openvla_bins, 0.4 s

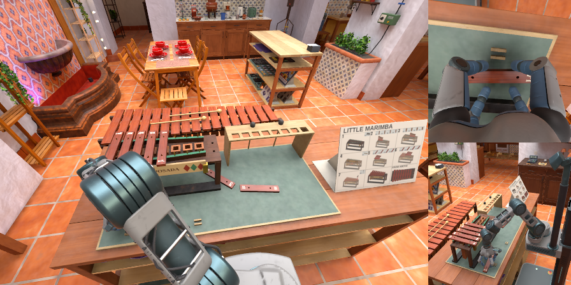R -336 290 692, 0 74 68, -86 -35 38, 68, tips 0 -43 157, 44 0 158, 0 44 158, -43 0 157. Base. Head -8 43. Camera 724, 0 -73 -68

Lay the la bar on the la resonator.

128 134 133 128 128 128 108 128 128 128 128 128 128 128 128 128 128 128 128 128 128 128 128 128
